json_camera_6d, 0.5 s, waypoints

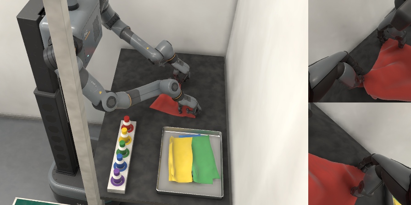R 177 48 1965, -1 68 73, 100 4 -2, 60, tips 17 8 123, 27 85 125, 6 85 125, -13 40 67. L 145 -117 2053, -3 68 73, -98 -16 12, 0, tips 16 -35 122, 24 -49 124, 6 -52 122, -14 -43 56. Base. Camera 1492, 2 -68 -74
{"right": {"position": [0.177, 0.048, 1.965], "rotation": [0.039, -0.732, 0.680, 0.999, 0.039, -0.016], "gripper": 0.060, "thumb": [0.017, 0.008, 0.123], "index": [0.027, 0.085, 0.125], "middle": [0.006, 0.085, 0.125], "ring": [-0.013, 0.040, 0.067]}, "left": {"position": [0.145, -0.117, 2.053], "rotation": [-0.198, 0.715, -0.670, -0.980, -0.163, 0.116], "gripper": 0.000, "thumb": [0.016, -0.035, 0.122], "index": [0.024, -0.049, 0.124], "middle": [0.006, -0.052, 0.122], "ring": [-0.014, -0.043, 0.056]}, "base": [0.000, 0.000, 0.000]}

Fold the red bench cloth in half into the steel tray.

{"right": {"position": [0.177, 0.040, 1.956], "rotation": [0.039, -0.731, 0.681, 0.999, 0.040, -0.015], "gripper": 0.041, "thumb": [0.017, 0.022, 0.123], "index": [0.027, 0.080, 0.125], "middle": [0.006, 0.077, 0.124], "ring": [-0.013, 0.040, 0.064]}, "left": {"position": [0.146, -0.116, 2.054], "rotation": [-0.198, 0.715, -0.671, -0.980, -0.163, 0.115], "gripper": 0.000, "thumb": [0.020, -0.060, 0.112], "index": [0.023, -0.034, 0.118], "middle": [0.006, -0.047, 0.119], "ring": [-0.013, -0.042, 0.056]}, "base": [0.000, 0.000, 0.000]}
